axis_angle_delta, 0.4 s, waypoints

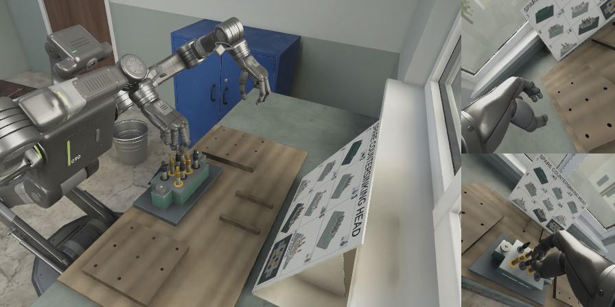R 482 11 144, 9 -2 -100, 100 -4 9, 4, tips 16 37 124, 24 55 124, 7 58 125, -10 42 58, -22 40 52. L 564 346 164, 0 0 -100, -100 4 0, 37, tips 15 -21 124, 24 -72 125, 6 -73 125, -10 -40 66, -21 -39 60. Base. Camera 875 -550 633, -31 74 -60, 91 42 5

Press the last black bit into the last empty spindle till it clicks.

right position: -1.0 -8.7 2.0; rotation: 0.39 0.21 -0.90 0.1; gripper: 2.0; thumb: -0.1 -0.8 0.0; index: 0.0 0.9 0.1; middle: 0.0 0.7 0.0; ring: 0.0 -0.1 0.7; little: 0.1 -0.1 0.5
left position: 0.0 0.0 0.0; rotation: -0.74 0.08 -0.66 0.5; gripper: 3.6; thumb: 0.1 0.0 0.0; index: 0.0 0.0 0.1; middle: -0.1 0.1 0.0; ring: 0.0 0.0 -0.1; little: 0.0 0.0 -0.1
base: 0.0 0.0 0.0
